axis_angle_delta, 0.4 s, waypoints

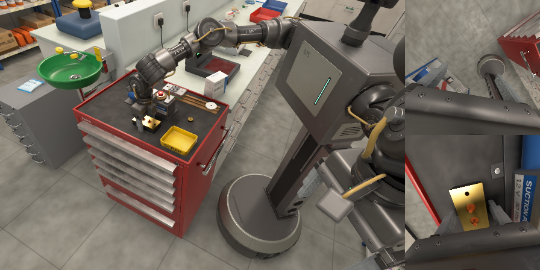R 684 -153 904, 0 0 -100, -62 -78 0, 71. L 420 478 1256, 0 0 -100, 0 -100 0, 110. Camera 664 564 1576, -22 -66 -72, -97 21 10

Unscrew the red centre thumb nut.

right position: 0.0 -0.1 5.0; rotation: 0.00 0.00 -1.00 10.7
left position: 0.0 0.0 0.0
